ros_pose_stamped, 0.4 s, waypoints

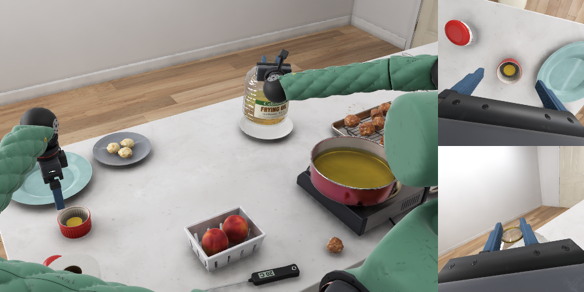R 1085 -414 1190, 88 -48 0, -48 -87 -4, 37. L 906 392 1067, 0 0 -100, 100 -4 0, 110. Camera -176 519 1923, 71 -41 -58, -50 -87 1
right_pose: {position: {x: 1.0852, y: -0.4140, z: 1.1904}, orientation: {x: 0.681, y: -0.189, z: 0.688, w: 0.164}}
right_gripper: {position: 0.0369}
left_pose: {position: {x: 0.9057, y: 0.3915, z: 1.0667}, orientation: {x: 0.722, y: 0.692, z: 0.001, w: 0.002}}
left_gripper: {position: 0.1100}

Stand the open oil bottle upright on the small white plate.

right_pose: {position: {x: 1.0854, y: -0.4144, z: 1.1894}, orientation: {x: 0.679, y: -0.185, z: 0.690, w: 0.168}}
right_gripper: {position: 0.0000}
left_pose: {position: {x: 0.9050, y: 0.3920, z: 1.0676}, orientation: {x: 0.722, y: 0.692, z: 0.001, w: 0.003}}
